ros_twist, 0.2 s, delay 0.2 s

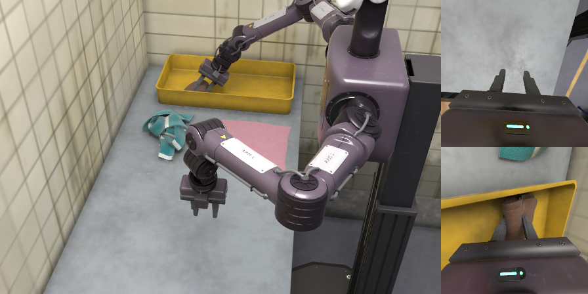R 569 -538 44, 54 0 -84, 84 0 54, 34. L 415 272 215, 0 -18 -98, -100 0 0, 39. Base. Camera 232 1266 1266, 11 -76 -64, -99 -14 0

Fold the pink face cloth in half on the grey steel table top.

right_twist: {linear: {x: 0.003, y: -0.003, z: 0.000}, angular: {x: 0.00, y: 0.00, z: 0.00}}
right_gripper: {position: 0.034}
left_twist: {linear: {x: 0.000, y: 0.000, z: 0.000}, angular: {x: 0.00, y: 0.00, z: 0.00}}
left_gripper: {position: 0.039}
cmd_vel: {linear: {x: 0.000, y: 0.000}, angular: {z: 0.00}}
